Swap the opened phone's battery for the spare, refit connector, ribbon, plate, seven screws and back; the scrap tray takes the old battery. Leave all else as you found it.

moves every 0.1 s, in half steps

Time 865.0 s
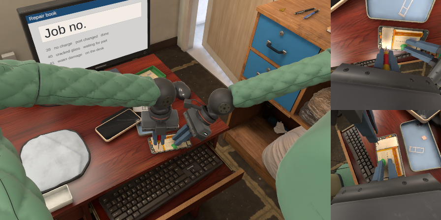C546 R514708412435574481472500596013e663613423 L500700404500600498599500511013e405590341

R503494497 L500492497
R510480501 L500478497503498503500
R534472506 L501468498514492512500e516466509
R559472511 L502470501529482522500e531448519
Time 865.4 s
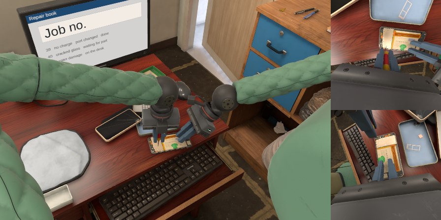C546 R517705413436574481472500596013e668612421 L500697404497600501599503513013e406586341

R566476512 L493478520546472532500
R553482512 L481488544560464538500
R536492510 L469504560564464536500
R525494508 L464516569568468532500
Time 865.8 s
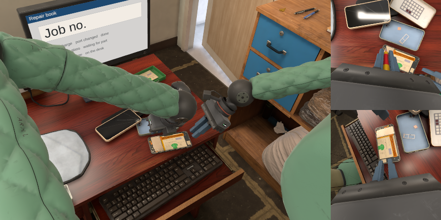C546 R529701416435574481472500596013e679610414 L495695414465585539588516544013e418577349

R510496504 L464534566572470530500
R503496500 L469542558576474529500
L483542538567480523500
L494534516551488515500
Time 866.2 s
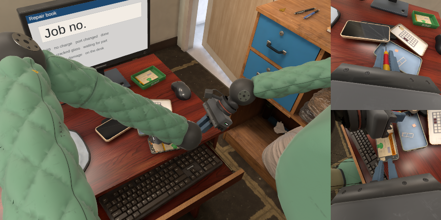C546 R530701417436574481472500596013e681610412 L490704425444551565577504563013e430590359

R500498494 L499520502530494508500
hold
L498500496502498501500
hold
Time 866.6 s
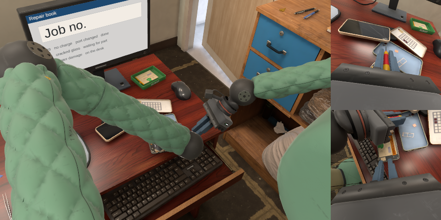C546 R531701416436574481472500596013e681610412 L490706425441544568576500565013e434595361

hold
hold
hold
Re488492508 L499504502
L498510506
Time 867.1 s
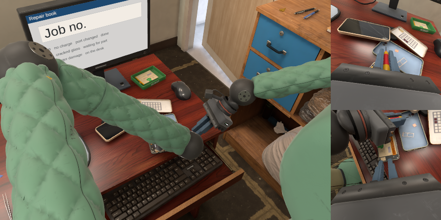C546 R530701416436574481472500596013e680609412 L490706426441544568576501565013e434596361

hold
hold
hold
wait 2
L497498500
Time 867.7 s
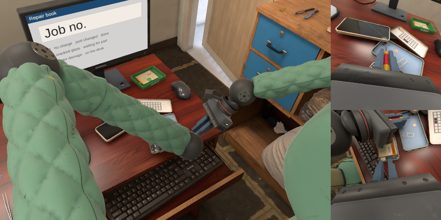C546 R530701416436574481472500596013e680608413 L490707426441543568576500565013e435596362

L496496502
hold
L497496497
hold
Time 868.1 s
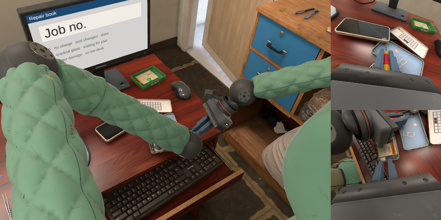C546 R530701416436574481472500596013e680608413 L490707427441544568576501565013e434596361

hold
hold
hold
L501496498
hold
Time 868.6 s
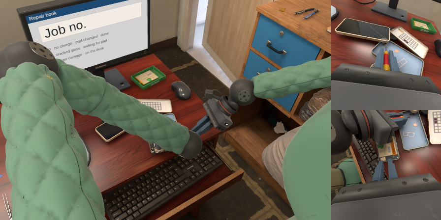C546 R531701416436574481472500596013e680608413 L490707427441544568576501565013e434596361

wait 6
L498496499
hold
hold
L498498499
hold
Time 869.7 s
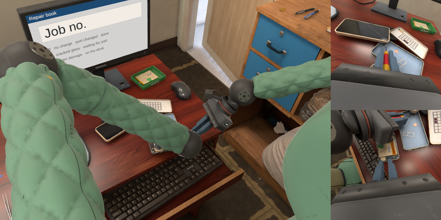C546 R531701416436574481472500596013e680608413 L489707427441544568576501565013e434596361

hold
L498496499
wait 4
L501494496
L502492494
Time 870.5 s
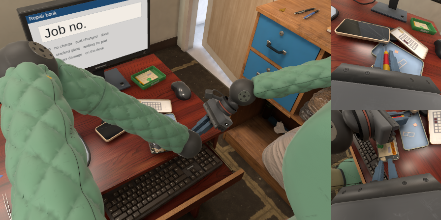C546 R531701416436574481472500596013e680608413 L489707427441544568576501565013e434596361

L505488491
L506486490
L505488491
L501494496
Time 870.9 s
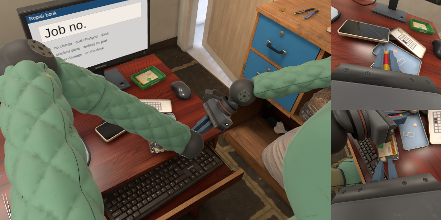C546 R531701416436574481472500596013e680608413 L491705426441544568576501565013e434594361

hold
hold
hold
Re488492508 L496502502
L493506505
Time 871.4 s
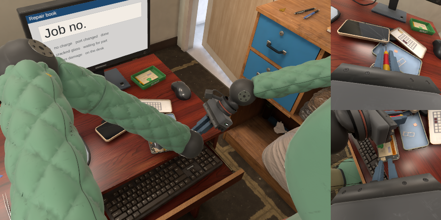C546 R531701416436574481472500596013e680608413 L490705426441544568576501565013e434594361

L492506506e496518499
L494510500e487532494
Le488522495
hold
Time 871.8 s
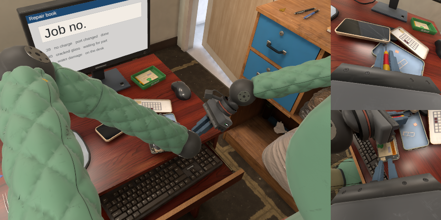C546 R530702416436574481472500596013e680607413 L489707427441544568576500565013e432598360

hold
L501496498
hold
hold
hold
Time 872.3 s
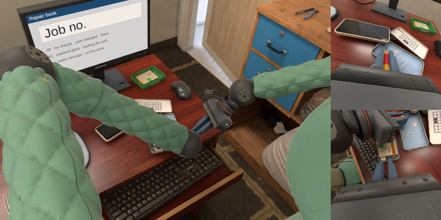C546 R530701416436574481472500596013e680607413 L489707427441544568576501565013e432598361

L498498499
hold
hold
hold
hold
hold
L500496497
L501496496
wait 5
L498496499
hold
hold
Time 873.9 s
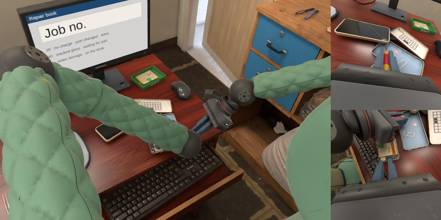C546 R531701416436574481472500596013e680607413 L489707427441544568576501565013e432598361

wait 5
L498496499
hold
L497496500
hold
hold
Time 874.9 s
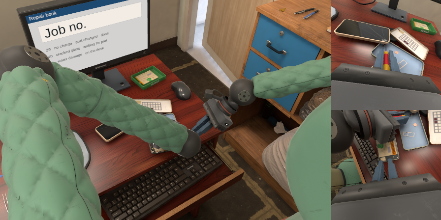C546 R531701416436574481472500596013e680607413 L489707428441544568576501565013e432598360

L498498499
hold
hold
hold
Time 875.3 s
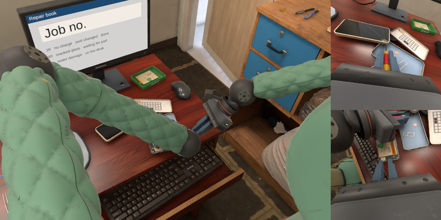C546 R531701416436574481472500596013e680607413 L489707428441544568576501565013e432598360

hold
hold
hold
hold
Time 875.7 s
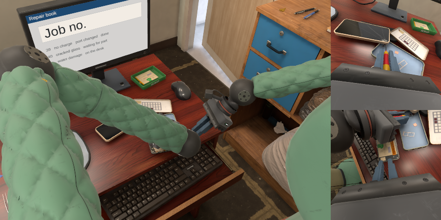C546 R531701416436574481472500596013e680607413 L489707428441544568576501565013e432598360

hold
L501494496
L504490493
L508486488
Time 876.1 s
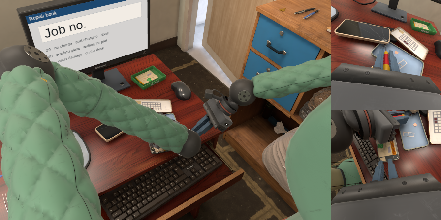C546 R530701416436574481472500596013e680607413 L489706427441544568576500565013e432597360

L510486485
L508490488
hold
hold
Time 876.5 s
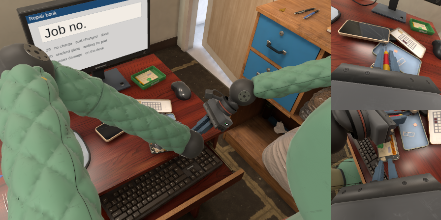C546 R531701416436574481472500596013e680607413 L490705426441544568576501565013e432597360

hold
hold
R483494496 L498486499487498481500
R466490494 L497472500473492461500
R444488488e446500538 L489464504459482438500
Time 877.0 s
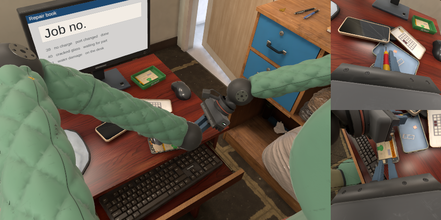C546 R528701416435574481472500596013e677608415 L490703426444553564575498567013e425594356

R434490485e436500543 L489468504449474424500
R441504483 L489468506446462416500
R459522480 L492472506446450416500
R476528482500502500500 L495476503454434428500e458562463
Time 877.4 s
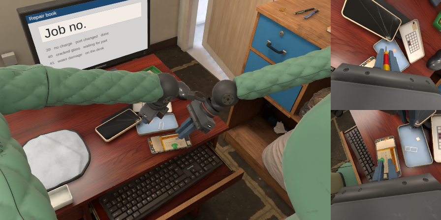C546 R516702413436574481472500596013e666609422 L488697427480596521548491587013e406599343

R486520485 L497484497463420447500e482558482
R494510489 L503488490479404466500e491546489
L507490482492396485500e495528493
L510494477498394496500e497520495
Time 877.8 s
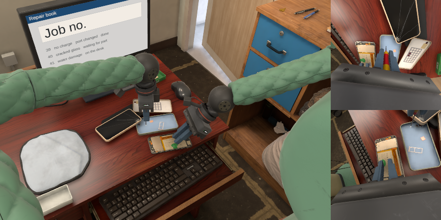C546 R514706412436574482473500596013e663610423 L489695426502600500482500598013e402606338

L508494478500396500500e498516496
L508498478500394500500e500518497
L508498478500394500500e503512503
R500502497 L508500478500394500500
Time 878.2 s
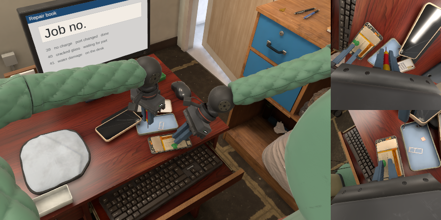C546 R514705412436574482473500596013e663610424 L490694422502600502419500558013e400607337

R500506497 L508500478500394500500
R500504497 L507498480500392500500
R498508496 L507502480500392500500e506520502
R498508496 L506504481500392500500e507520504
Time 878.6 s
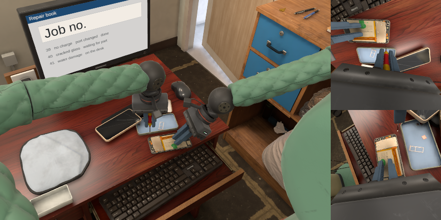C546 R514707412436574482473500596013e663611424 L492695418500600502400500494013e399611336

R501510496 L506504484500392500500e509522505
R501510496 L505508485500392500500e507534501
L505506488500388500500e506534500
L502508491500406500500e507526504
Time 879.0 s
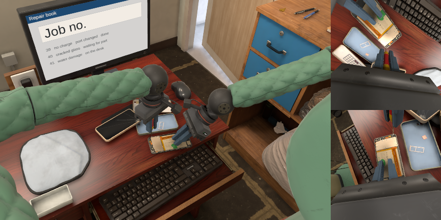C546 R513708412435574482473500596013e662611424 L493696415498600501442500418013e400615335

L500510494500428500500e507524504
L500502497502458501500e506518502
L500498497502482501500
L500496497500496500500
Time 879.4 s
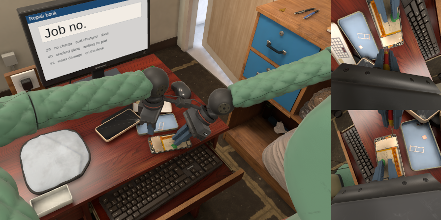C546 R513708412435574482473500596013e662611424 L493698415497600501474500403013e400618335

hold
L498498499
hold
hold
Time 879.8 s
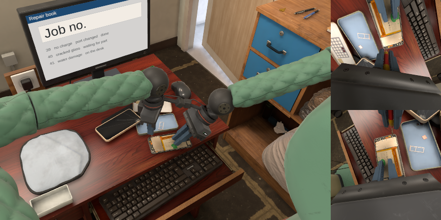C546 R513708412435573482473500596013e662611424 L493698415498600500475500403013e400618335

hold
L500498500
L500502500
hold
L500500497
L500500497
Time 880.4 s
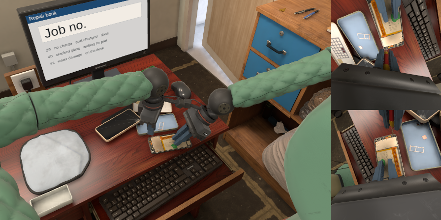C546 R513708412435573482473500596013e662611424 L493699415498600500475500403013e400619335

hold
hold
L500498500
L500500500
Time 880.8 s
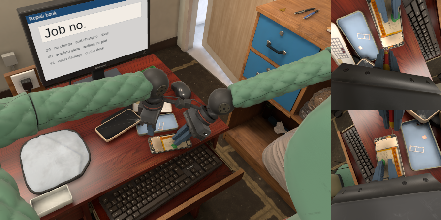C546 R513708412435574482473500596013e662611424 L493699415498600500475500403013e400619335

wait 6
L500500497
hold
hold
hold
hold
L500498497
L500496497
hold
L500498497
hold
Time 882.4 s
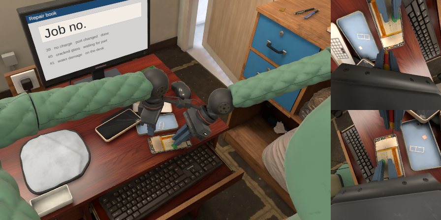C546 R514708412435574482473500596013e662611424 L493700415498600500475500403013e400619335

L500500497
R501510496
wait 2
L500496497
L498494499501500498500
hold
L500498497
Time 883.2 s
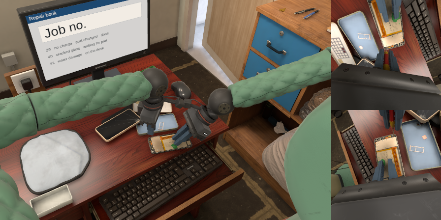C546 R514708412435573482473500596013e662611424 L493699415498600501475500403013e400619335

hold
L500500497499500502500
hold
L500500497
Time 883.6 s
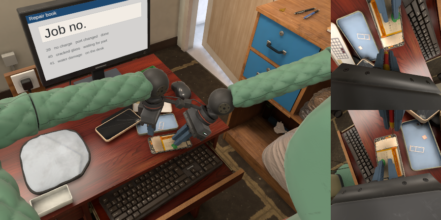C546 R514708412435573482473500596013e662611424 L493700415498600500475500403013e400619335

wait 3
L498496499
L498494499501500498500
hold
L500498497
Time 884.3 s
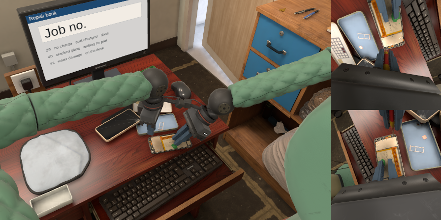C546 R514708412435573482473500596013e662611424 L493699415498600501475500403013e400619334

hold
L500500497499500502500
L500500497
L501500498
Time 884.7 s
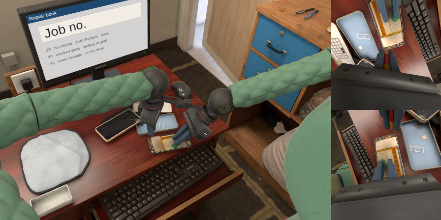C546 R514708412435573482473500596013e662611424 L493700415497600500475499403013e400619335

hold
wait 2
L500496497
L500494497501500498500
hold
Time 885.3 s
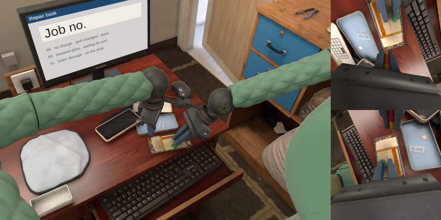C546 R514708412435573482473500596013e662611424 L493699415498600500475500403013e400619335

L498498499
hold
L500500497
L500500497
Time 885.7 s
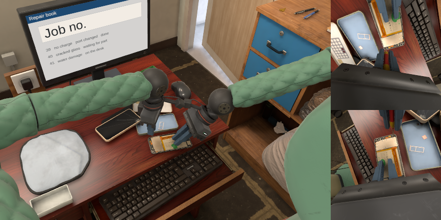C546 R514708412435574482473500596013e663611424 L493699415498600500475500403013e400620335

hold
L500500497499500502500
hold
hold
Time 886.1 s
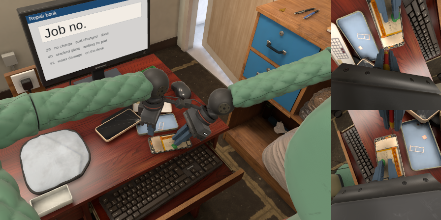C546 R514708412435574482473500596013e662611424 L493700415497600500475499403013e400620335

hold
L498496499501500498500
L498494499
hold
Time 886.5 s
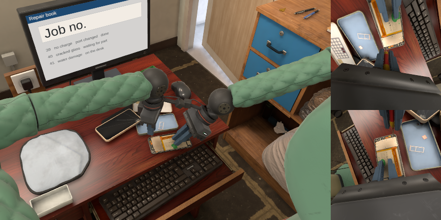C546 R514708412435574482473500596013e662611424 L493699415498600500475500403013e400620335

hold
L501500498
hold
L500500497
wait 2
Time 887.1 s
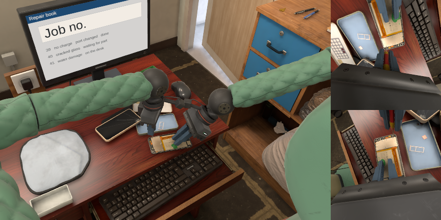C546 R514708412435573482473500596013e662611424 L493700415498600501475500403013e400620335

L500498497499500502500
hold
hold
hold
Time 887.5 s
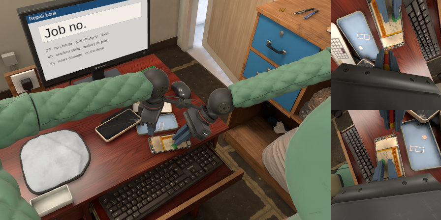C546 R514708412435573482473500596013e662611424 L493700415497600500475499403013e401620335

L498500499500544500500e505492507
L498502499500590500500
L501502498498610499500e505480510
L501500498498614499500
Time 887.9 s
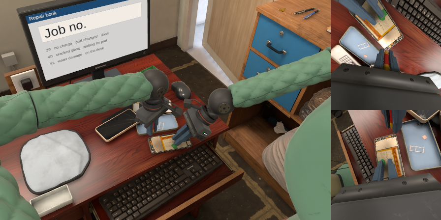C546 R514708412435574482473500596013e663612424 L493700416498600501430500429013e400616336

L501500498500614500500
L501500498500612500500e506486508
L500500497500614500500
L500500497500614500500
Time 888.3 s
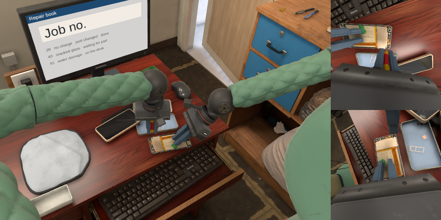C546 R514708412435574482473500596013e662611424 L494700416500600502400500503013e400612336

L500500497500614500500e508488509
L500500497499612502500
L500500497499612502500
L500500497500612500500e506496505
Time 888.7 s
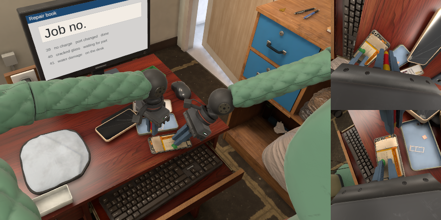C546 R514708412435573482473500596013e663612424 L494700416501600501435500576013e401609337

L498500496500612500500
L498500496500614500500e509490511
L500500494498612499500
L501500496500612500500e509498508
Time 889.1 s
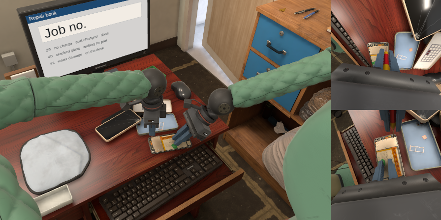C546 R514708412435573482473500596013e663612423 L494700415502600499511500599013e401606338

L500500497500610500500
L498500496500610500500e509494511
L498500496500614500500
L498500496500614500500e511498509
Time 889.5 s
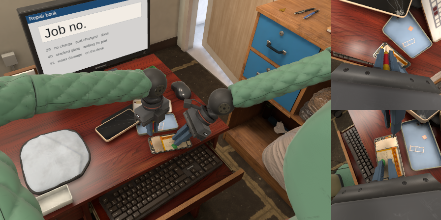C546 R514708412435573482473500596013e663612423 L494700415501600498580500560013e402604339

L497500497500612500500
L497500497500612500500e509496511
L498500496500608500500
L500500497500574500500
